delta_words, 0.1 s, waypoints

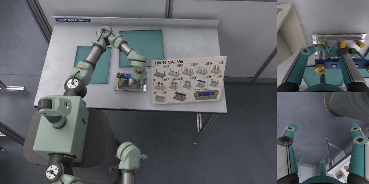R -59 1251 239, 0 100 0, 6 0 100, 142, tips 0 -82 147, 71 41 147, -71 41 147. L -19 1362 756, -1 100 0, -89 -1 -45, 70, tips 0 9 148, 7 -2 146, -97 -56 127. Base. Camera 1436, -2 89 45, 100 2 0

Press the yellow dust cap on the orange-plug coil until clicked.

R left 1 tipaway 0 L left 31 up 18 near 1 tipaway 0 open 1t500497499i501498502m499499500 B499500500
